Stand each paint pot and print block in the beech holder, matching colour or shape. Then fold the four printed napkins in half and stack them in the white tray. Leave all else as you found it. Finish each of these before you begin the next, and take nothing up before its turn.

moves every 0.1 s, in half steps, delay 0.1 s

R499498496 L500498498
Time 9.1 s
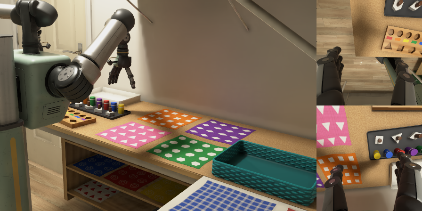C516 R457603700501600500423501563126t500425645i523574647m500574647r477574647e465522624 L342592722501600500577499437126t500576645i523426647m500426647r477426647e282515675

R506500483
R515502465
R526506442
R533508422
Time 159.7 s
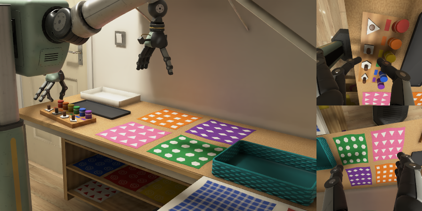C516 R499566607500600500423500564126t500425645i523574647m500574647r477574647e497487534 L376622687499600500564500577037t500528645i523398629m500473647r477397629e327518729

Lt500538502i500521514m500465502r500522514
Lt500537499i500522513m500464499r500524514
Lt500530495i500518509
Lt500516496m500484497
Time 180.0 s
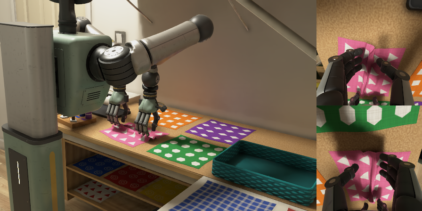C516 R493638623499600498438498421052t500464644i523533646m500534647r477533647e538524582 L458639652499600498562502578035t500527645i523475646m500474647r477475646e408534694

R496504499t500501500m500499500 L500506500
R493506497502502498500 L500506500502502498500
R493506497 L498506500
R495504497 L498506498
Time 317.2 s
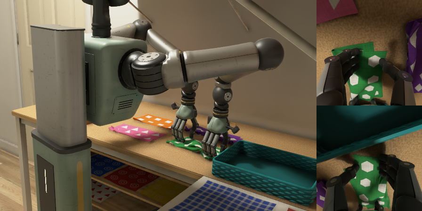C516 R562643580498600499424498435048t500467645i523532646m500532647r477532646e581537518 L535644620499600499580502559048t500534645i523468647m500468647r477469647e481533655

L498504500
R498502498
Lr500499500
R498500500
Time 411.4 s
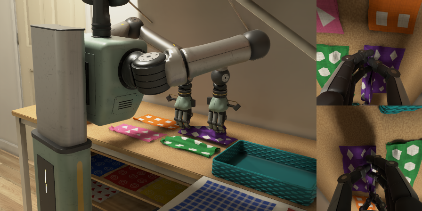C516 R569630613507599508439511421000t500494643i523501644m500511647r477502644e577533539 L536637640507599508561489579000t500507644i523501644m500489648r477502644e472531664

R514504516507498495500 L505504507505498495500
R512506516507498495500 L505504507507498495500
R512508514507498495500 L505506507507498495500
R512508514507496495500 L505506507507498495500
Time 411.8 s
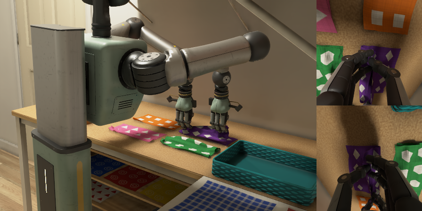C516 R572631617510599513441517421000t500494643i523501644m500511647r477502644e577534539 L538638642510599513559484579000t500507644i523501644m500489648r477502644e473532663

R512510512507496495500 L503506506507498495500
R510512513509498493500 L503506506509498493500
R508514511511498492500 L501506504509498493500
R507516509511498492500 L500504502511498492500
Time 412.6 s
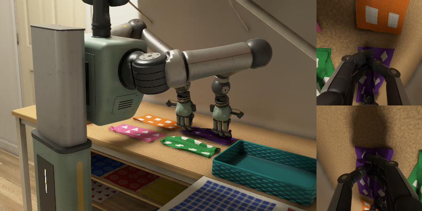C516 R577638623520594528447534423000t500494643i523501644m500511647r477502644e579539537 L540642645520594528554466577000t500507644i523501644m500489648r477502644e476533661

R498514498513500490500e505512489 L497502496513500490500
R498508498509500493500e503510493 L498500498509500493500
Re502508498 L496500501506500497500
hold
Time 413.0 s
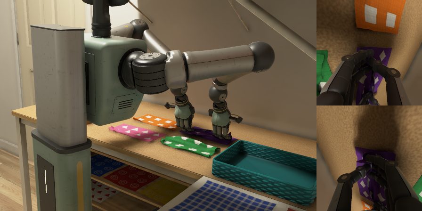C516 R577641623525590536449544426000t500494643i523501644m500511647r477502644e580541534 L540642645525590536552457574000t500507644i523501644m500489648r477502644e478533659

hold
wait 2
R500498502496500503500t500506497i500501500m500492497r500501500 L500498500496500503500t500492496i500498500m500511496r500498500
R500498502495500505500t500497499i500509501m500499498r500508501 L500498502493500505500t500502499i500490502m500502498r500490502
R499498504493500505500t500487501i500517502m500507499r500516502 L501498504493500505500t500512501i500481503m500493499r500481503
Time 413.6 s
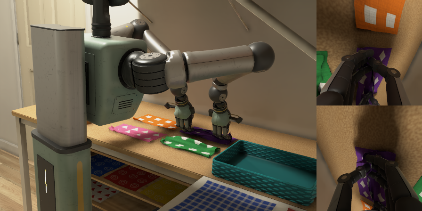C516 R577641623524590535448543426000t500494643i523501644m500511647r477502644e580542534 L540642645524590535552457574000t500507644i523501644m500489648r477502644e478533659

R501498504493500505500t500484502i500517502m500510499r500517502 L500498502493500505500t500516501i500480502m500489498r500480502
R500498502493500505500t500486502i500513501m500510500 L500498502493500505500t500515501
R500498502493500505500i500507501 L498500502492500503500t500508500m500494500
R498496502493500505500r500503500 L498500502492500503500i500496500
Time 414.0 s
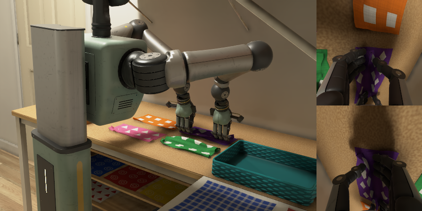C516 R578641624521593530447537424020t500481644i523518646m500519646r477518646e579541537 L540642645520593530553464576020t500519645i523482646m500481646r477482646e477534660

R500496502493500505500t500499500 L501498504493500505500t500501500
R500498502493500505500 L500498502493500505500i500499500
R500500502493500505500 L500498502493500505500
R498498502493500505500 L500498502493500505500
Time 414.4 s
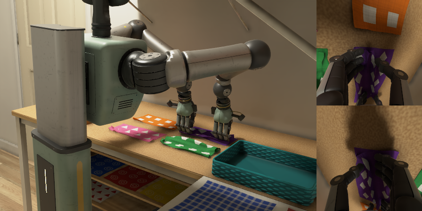C516 R578641624517595525446530422026t500477645i523521647m500521646r477521646e579541540 L540642646517595525555470578026t500523645i523478646m500479647r477479646e476534661

R498498502493500505500 L500500502493500505500
R500498502
hold
hold
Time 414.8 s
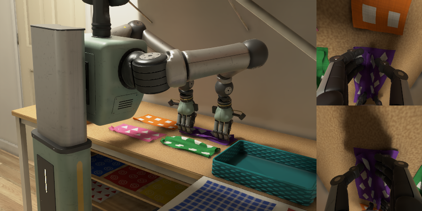C516 R578641625514597520445525420026t500477645i523521647m500521646r477521646e578540543 L541643647514597520555476580026t500523645i523478646m500479647r477479646e475535662

hold
hold
R498498498498500500500t500501500i500498500m500499500r500499500 L496498499498500502500t500499500i500501500m500502500r500501500
R495500497494502503500t500504500i500494499m500496500r500496500 L495498497496500503500t500496500i500504500m500505500r500504500
R493500495495502505500i500494499 L495500497494502503500m500505500
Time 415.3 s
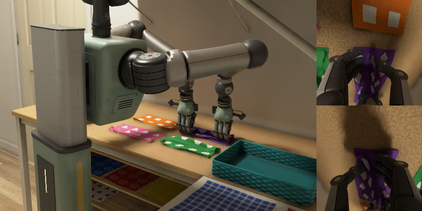C516 R578641624514597520445524420026t500477645i523521647m500521646r477521646e577540543 L541642646513597520556476580026t500523645i523478646m500479647r477479646e475535662

R493500495494502503500t500504500i500496500m500496500r500496500 L496500499495502505500t500496500i500504500m500504500r500504500
R495500495494502503500t500501500i500499500m500499500r500499500 L495500497495502505500t500499500i500501500m500501500r500501500
Rt500506498i500497499m500497499r500497499 Lt500494498i500503499m500504499r500503499
R496498499498500502500t500511496i500494498m500495498r500494498 L495498497498500500500t500489496i500505498m500506498r500505498
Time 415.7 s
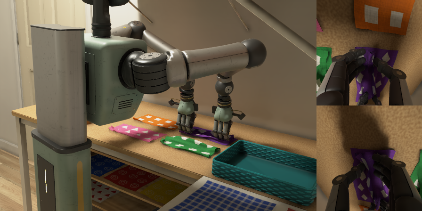C516 R578642623511598515443519420018t500481644i523516646m500517646r477517646e577540545 L540643646511598515557481580017t500519645i523483646m500484647r477483646e475535663

Rt500512496m500494498 L496498499498500500500t500488496i500506499m500506498r500506499
R498498498i500496499r500495499 Li500505499m500505498
Ri500497500m500497500 Lr500503500
Rt500491504i500505502m500503502r500504502 Lt500500501m500502500
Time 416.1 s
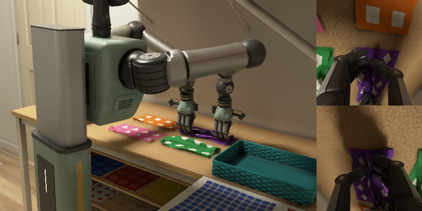C516 R577642623510598515442518420003t500492641i523510645m500512644r477512645e577540545 L540643645510598514558483580001t500508641i523488645m500490645r477489645e474535663

Lt500502502i500500501m500501501r500500501
Lt500504502i500498501m500500501r500498501
Lt500504502
Li500499501
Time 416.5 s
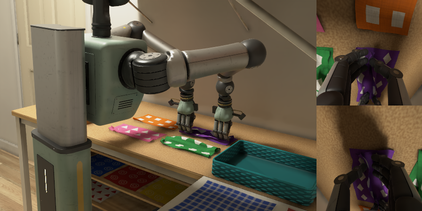C516 R577642623510598515442518420012t500485644i523514646m500514646r477515646e577541545 L540643645510598514558483580002t500510642i523488645m500490645r477489646e474535663

hold
R498498500498500500500 L498498500498500500500t500502501m500499501
R498498500494500503500 L498500500494500503500
R498500500491500507500 L498500500491500507500t500502501
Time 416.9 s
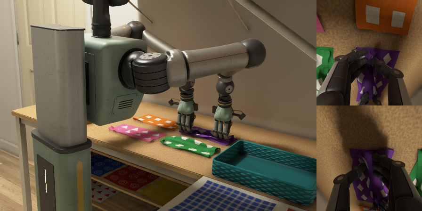C516 R577642623509599514442516420014t500483645i523515647m500515646r477515647e577540545 L540643645510599513558484580005t500513644i523487646m500489646r477488646e474535663

R500502500489502510500 L498500500489502510500
R500504500487502510500 L500502500487502510500
R498502498485502510500 L500502500485500510500
R498502500485500508500 L498502500487500510500r500499501
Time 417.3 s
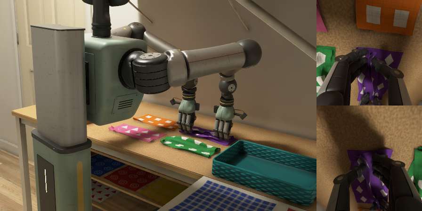C516 R578643623502600505441505420014t500483645i523515647m500515646r477515647e575541550 L540643645503600504559495581007t500514645i523487646m500489647r477488646e475537663

R498500500487500508500 L498502500489502508500
R498500500491502507500 L498500500491502507500
R498500500493502505500 L498500498493500505500
L498500498494500503500
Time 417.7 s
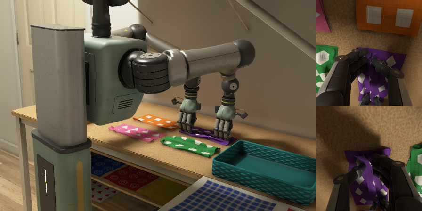C516 R578643623497600496440495420014t500483645i523515647m500515646r477515647e571542557 L540644646497600496560505580007t500514645i523487646m500489647r477487647e476539662

hold
hold
hold
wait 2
R500500500t500497500i500503500m500504500r500503500 L500500502t500502500i500498500m500498500r500499500
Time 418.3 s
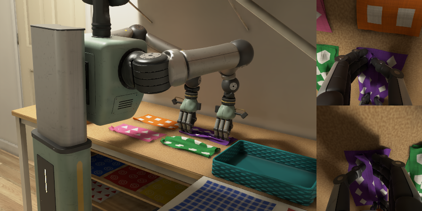C516 R578643623496600495440493420014t500483645i523515647m500515646r477515647e570543559 L540644645496600494560507580007t500514645i523487646m500489647r477487647e476539662

R502500502t500493500i500507500m500507500r500507500 L503500504502500500500t500512501i500488501m500488501r500489501
R503498504t500488500i500510500m500510500r500509500 L503500504t500526501i500476501m500473501r500477501
R503498504502500500500t500483500i500511500m500511500r500511500 L503498504t500529501i500472500m500470500r500472500
R503500504t500480499i500512500m500512500r500511500 L501500506t500529499m500477499r500478499
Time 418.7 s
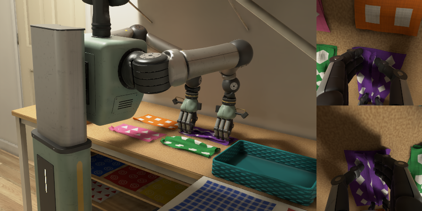C516 R578643624496600495440493420028t500477645i523522647m500522646r477522647e570543560 L541644646496600495560506580036t500526645i523472648m500472648r477472648e477539662

R503500504t500480499i500510500m500510500r500510500 L501502506t500524498i500488499
R503498504500500498500t500483499i500507500r500507500 L503502506t500520498m500495499
R503498504502500498500 L503500504502500498500t500514498
R501498504 L503498504
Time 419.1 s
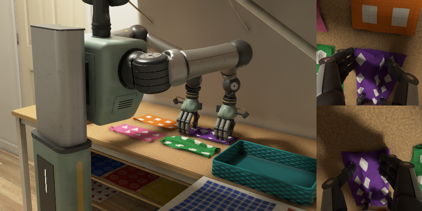C516 R579643625497600495440495420058t500457644i523533647m500533646r477533647e570543560 L541644647496600495560506580078t500551644i523456647m500455647r477456647e477540661

R501498504t500503501i500497500m500498500r500497500 L503498504t500503500
R503498504t500513500i500494499m500495499r500494499 L503498504t500494501
R502498502t500518499i500492499m500493499r500492499 L503498504t500491502
R502498502502500498500t500516499m500494499 L501498504t500491501
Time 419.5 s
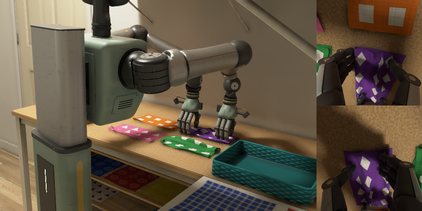C516 R580643626497600496440495420052t500461644i523530646m500531646r477530646e570543560 L542644649497600496560505580081t500554644i523456647m500455646r477455647e477540661

R502498502i500495500m500495500r500495500 L501498504502500500500
R500498502t500504500i500496500m500496500r500496500 L503498504i500502500m500502500r500501500
R498498500t500501501i500496500m500496501r500496500 L503498504t500493500i500504500m500504500r500504500
Rt500499501 L501500504500500498500t500499500i500499500m500500501r500500499
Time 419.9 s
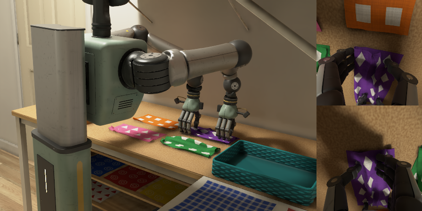C516 R581643627498600497440496420035t500472643i523524646m500525645r477524646e569543561 L543644650497600497560504580074t500547645i523456647m500456646r477455647e478540661

L501500504502500498500m500499500r500499500
Ri500499501 L503498504m500498500
Rt500499501i500506501m500505500r500506501 L503498504
Rt500496501i500509501m500509500r500509501 L501498504
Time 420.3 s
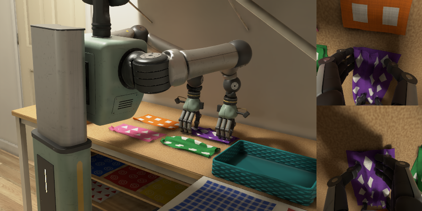C516 R581643627498600497440496420034t500471644i523522646m500523646r477522646e569543561 L544644651498600497560503580073t500546645i523455647m500455647r477455647e478540661

Rt500493501i500511500m500511500r500511501 L501498504
Ri500508500r500508500 L500498502
Rt500495500
Rt500496500
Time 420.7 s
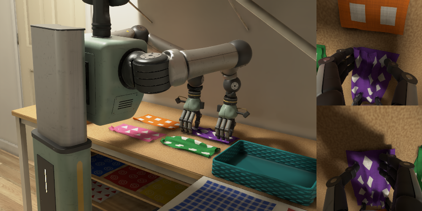C516 R581643627498600497440496420049t500466645i523533647m500533646r477533647e569543561 L545644651498600497560503580073t500546645i523455647m500455647r477455647e478540660

Rt500496500
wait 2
Rt500498500
hold
R498496498t500499500 L498496498502500498500
R498488498504500497500 L498488498504502497500
R495478497507502495500t500501500 L495478497505502495500
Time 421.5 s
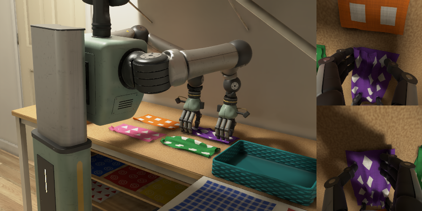C516 R581643627498600497440496420054t500463645i523534647m500534646r477534646e569543561 L545644651499600498560503580073t500546645i523455647m500455647r477455647e478540660

R495474495507502495500 L495472495507502495500
R495474497507502495500 L495474497505502495500
R496484499t500501500 L498484498
L498494500
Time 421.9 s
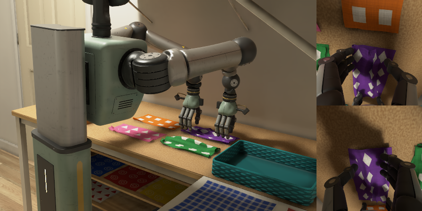C516 R580638626502600502439503421054t500463645i523534647m500534646r477534646e572540555 L544639651502600502561497579073t500546645i523455647m500455647r477455647e476536662

R498498500 L498500500502500500500
hold
hold
hold
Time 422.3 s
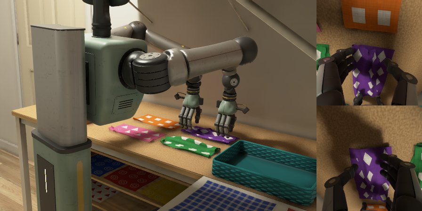C516 R580638626502600503439503421053t500463645i523534647m500534646r477534646e572539555 L544639651502600503561496579073t500546645i523455647m500455647r477455647e476535661

hold
R497498496t500503500i500497500m500497500r500497500 L495498497t500496500i500504500m500503500r500503500
R493498493t500507500i500493500m500493500r500493500 L495498495498500500500t500493500i500507500m500507500r500507500
R490498489500502500500t500510500i500490500m500490500r500490500 L495498491498502500500t500489500i500510500m500510500r500510500
R488496486498502500500i500498500m500494500r500494500 L494498489t500488500i500511500m500511500r500511500
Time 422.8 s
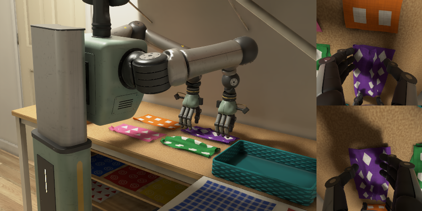C516 R580637626502600503439503421048t500466645i523532647m500532646r477532647e573539554 L544638651502600503561497579068t500543645i523458647m500458647r477458647e476535662

R488496486t500504499i500498500m500498500r500498500 L492496489t500488500i500512500m500512500r500511500
R488498486498502500500t500501500i500499500m500499500r500499500 L492496489498502500500t500489500i500512500m500512500r500512500
R488498486t500503500i500495500m500496500r500496500 L492498489t500496500i500503500m500503500r500504500
R486496486t500501500i500499500m500500501r500499500 L494498487t500496499i500502499m500502499r500503499
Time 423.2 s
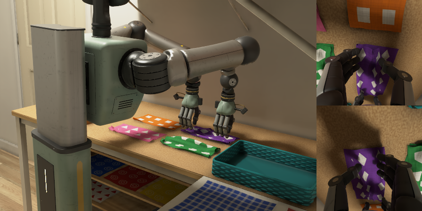C516 R578637623502600502438502422036t500472645i523527647m500526646r477526647e573539552 L543638648502600502562497578042t500531645i523472647m500471647r477471647e475535662

R486496486500502502500t500506499i500497500m500498500r500497500 L494498487500502502500t500499500i500501500m500502500r500502500
R488498486498502502500t500501500r500499500 L492498489498502502500t500496500i500505500m500505500r500505500
R488498486i500499500 L492498489
R486498486t500505499i500497499m500496499r500497499 L493498491t500499500i500501500m500501500r500501500
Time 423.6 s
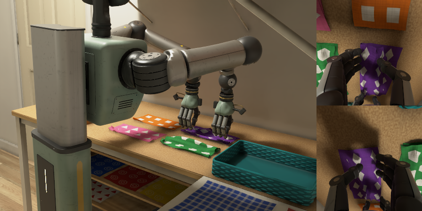C516 R575637620501600501437501423030t500476644i523523647m500524647r477523646e575539550 L542638646501600501563499577035t500527644i523475646m500475647r477475647e476535662

R488500488498502500500t500500501i500499500m500499500r500499500 L493500491498502502500t500495499i500502499m500503499r500503499
R490506487498502502500t500502500i500498500m500499500r500499500 L495504491t500499500i500501500m500501500r500501500
R493512491498500502500t500506498i500496499m500497499r500497499 L495510493498500502500t500499500r500501500
R495514497496500503500t500499500i500500501m500500501r500500501 L497514496496500503500t500495499i500503500m500503500r500503500
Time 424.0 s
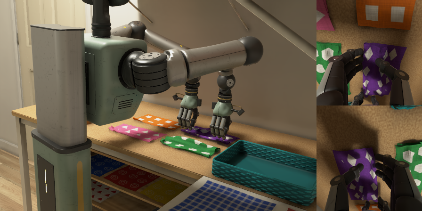C516 R573638617500600500436500423027t500477645i523522646m500522646r477522646e575539548 L541639644500600500564500577028t500524644i523477646m500478646r477478646e476535662

R496512501t500498501i500501501r500501501 L498514498t500500501i500501500m500501500r500500501
R498512500498500502500m500501501 L498512500498500500500t500498500i500501500m500501500r500501500
R498510498498500502500i500501500 L498510498t500501501i500499500m500499500r500499500
R498506498 L498506498
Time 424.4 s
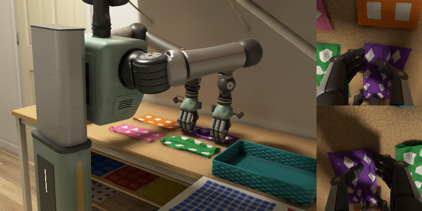C516 R573641617498600498436497423027t500477645i523522647m500522647r477522647e575541549 L541642643498600498564503577026t500523644i523479646m500479646r477479647e477538661

L498502500500500500500
L498498500t500501500
hold
hold
hold
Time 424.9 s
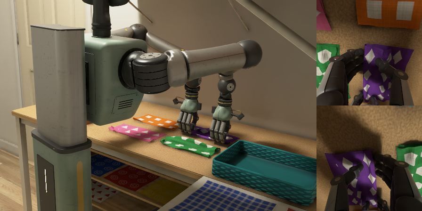C516 R573642617498600497436497423028t500476645i523522647m500522647r477522647e575542550 L541643643498600497564503577028t500524645i523478646m500478646r477478647e477538661

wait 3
R498500498 L498500498
R498502498 L498502498e507500493
R498504498 L498504498
R498504500 L500502500
R498502500 L498504500
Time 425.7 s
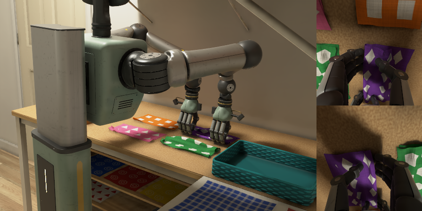C516 R573643617498600497436497423028t500476645i523522647m500522647r477522647e575542550 L541644643498600498564503577028t500524645i523478646m500478646r477478647e477538661

R498502498
hold
hold
hold
R500500502 L500500502
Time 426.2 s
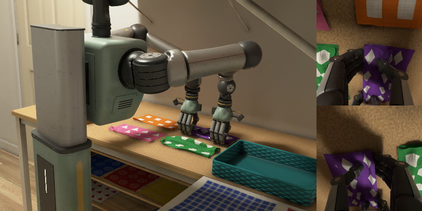C516 R573643617498600498436497423027t500477645i523522647m500522647r477522647e575542550 L541644643498600498564503577028t500524645i523478646m500478646r477478647e477538661

R503500506 L503500506
R503500506t500499500 L503498508
R503500506 L503498506
R505500507 L505498505
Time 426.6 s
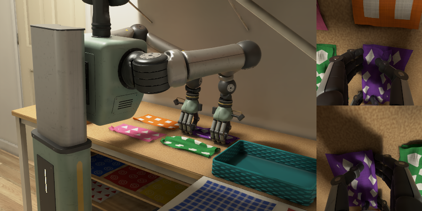C516 R574643618498600498436497423026t500478645i523522647m500522647r477522647e575542551 L542644644498600498564503577027t500523645i523478646m500478646r477478647e478539661

R505500507t500497501 L505500505
R505500505 L503500508t500500501
R505500505t500496501 L503498508
R503500506 L505498507t500501501
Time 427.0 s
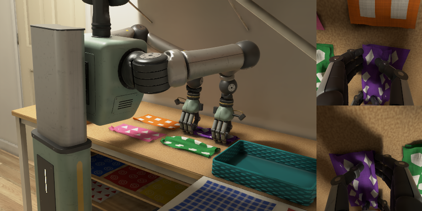C516 R575643619498600498436497423026t500478645i523522647m500522647r477522647e574543552 L543644646498600498564503577027t500523645i523478646m500478646r477478647e478539660

R503500506 L505498505
Rt500496501
L498500500t500502500
hold
